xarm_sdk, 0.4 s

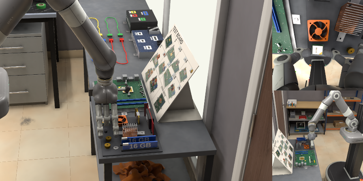R 533 -16 29, 0 0 -100, -8 -100 0, 34, tips 0 -30 158, 30 125 157, 0 28 160, -30 125 157. Camera 272 -1519 1106, 21 83 -52, 97 -23 3
arm.set_servo_cartesian([533.0, -15.5, 29.2, -179.9, 0.1, -4.6])
arm.set_gripper_position(191)
arm.move_thumb(0.0, -29.9, 158.2)
arm.move_index(30.3, 124.8, 156.7)
arm.move_middle(0.0, 27.5, 160.3)
arm.move_ring(-30.3, 124.7, 156.7)

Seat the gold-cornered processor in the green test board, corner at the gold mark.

arm.set_servo_cartesian([533.0, -15.5, 23.7, -179.9, 0.0, -4.6])
arm.set_gripper_position(151)
arm.move_thumb(0.0, -23.9, 158.2)
arm.move_index(30.3, 124.6, 156.1)
arm.move_middle(0.0, 22.5, 160.3)
arm.move_ring(-30.3, 124.6, 156.1)
